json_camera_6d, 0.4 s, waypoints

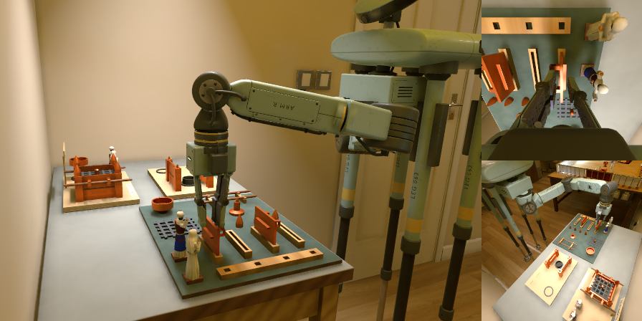R -60 110 742, -3 97 25, -91 7 -40, 20. Base. Camera 383, 3 -97 -25
{"arm": {"position": [-0.060, 0.110, 0.742], "rotation": [0.407, 0.242, -0.881, -0.913, 0.074, -0.402], "gripper": 0.020}, "base": [0.000, 0.000, 0.000]}

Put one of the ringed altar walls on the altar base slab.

{"arm": {"position": [-0.060, 0.110, 0.742], "rotation": [0.408, 0.239, -0.881, -0.912, 0.073, -0.403], "gripper": 0.000}, "base": [0.000, 0.001, 0.000]}
